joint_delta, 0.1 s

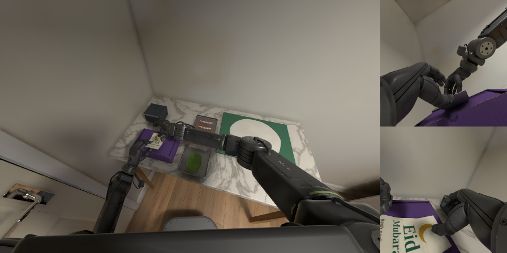R joints 55 7 -85 69 14 -19 73, 566 169 99, 13 55 -83, 81 42 40, 46, tips 13 10 105, 17 69 105, 3 70 105, -10 70 102, -23 72 92. L joints -20 13 2 102 -33 33 59, 453 186 121, 79 -50 -35, -41 0 -91, 29, tips 13 -18 105, 17 -59 106, 4 -60 105, -10 -60 102, -23 -61 92. Torso joints 842. Base. Head -2 50. Camera 127 -2 657, 64 -2 -77, -3 -100 0

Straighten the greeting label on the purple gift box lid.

R493496504489489507499509t492492499i500501500m500501500r500500500l500500499 L478501508515505507498499t499499500i500501500m500500500r500500500l499501500 B500500500 E500500
